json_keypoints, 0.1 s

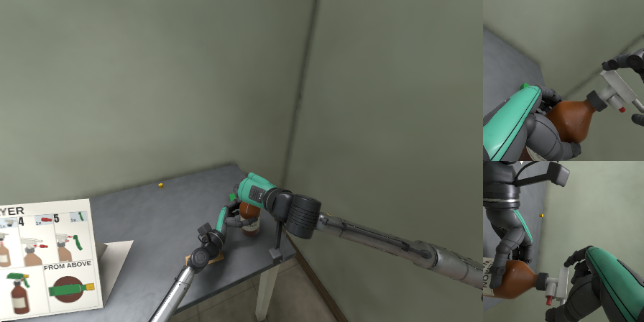R 474 -1 1078, 80 -6 -60, 21 96 18, 54, tips 14 0 125, 15 94 125, 6 44 74, -10 41 64, -22 40 58. L 489 7 968, 43 -90 -8, -90 -43 0, 66, tips 17 -6 124, 20 -88 125, 4 -88 125, -13 -88 122, -27 -84 109. Base. Camera 100 6 1444, 82 6 -56, 7 -100 0
{"right": {"points": [378.0, 6.5, 1149.7, 466.3, -36.5, 1071.4, 481.6, 34.5, 1084.5], "thumb": [14.4, 0.0, 124.6], "index": [15.2, 94.0, 125.4], "middle": [6.5, 43.7, 73.5], "ring": [-10.2, 41.0, 64.2], "little": [-22.1, 39.8, 57.8]}, "left": {"points": [437.5, 115.5, 977.2, 449.6, -11.1, 968.1, 527.5, 25.7, 967.9], "thumb": [16.9, -6.5, 124.2], "index": [20.3, -87.5, 125.2], "middle": [3.8, -87.8, 124.8], "ring": [-12.5, -88.2, 121.5], "little": [-27.4, -83.8, 109.0]}, "base": [0.0, 0.0, 0.000]}

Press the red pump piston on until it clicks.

{"right": {"points": [359.8, 7.7, 1162.9, 448.1, -35.5, 1084.8, 463.4, 35.6, 1097.8], "thumb": [14.4, -0.3, 124.5], "index": [15.3, 94.2, 125.4], "middle": [6.5, 43.8, 74.1], "ring": [-10.3, 40.8, 65.0], "little": [-21.8, 40.0, 57.9]}, "left": {"points": [437.2, 115.7, 977.1, 456.0, -7.8, 968.0, 520.4, 22.6, 967.7], "thumb": [17.9, -47.5, 115.2], "index": [19.9, -66.2, 123.3], "middle": [4.1, -75.8, 123.0], "ring": [-12.1, -82.6, 121.6], "little": [-27.9, -82.5, 109.4]}, "base": [0.0, -0.1, 0.000]}
